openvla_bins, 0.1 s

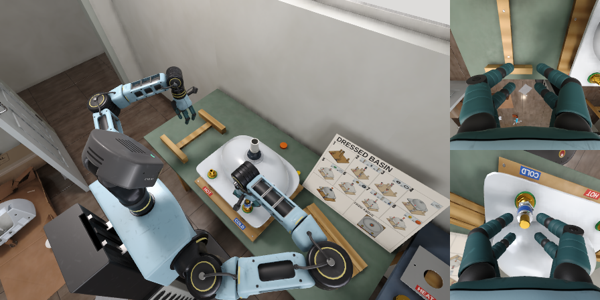R 96 184 874, 15 48 86, -85 -38 36, 35, tips 19 -26 131, 19 25 131, -19 24 131, -19 -24 131. L -183 -156 1068, 7 58 81, 68 56 -47, 34, tips 18 25 131, 19 -25 131, -19 -25 131, -19 24 131. Base. Camera 1013, -7 -58 -81

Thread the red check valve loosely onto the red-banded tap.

136 121 118 126 121 120 78 128 128 128 128 128 128 128 128 128 128 128 128 128 128 128 128 128 128 77 128 128 128 128 128 128 128 128 128 128 128 128 128 128 128
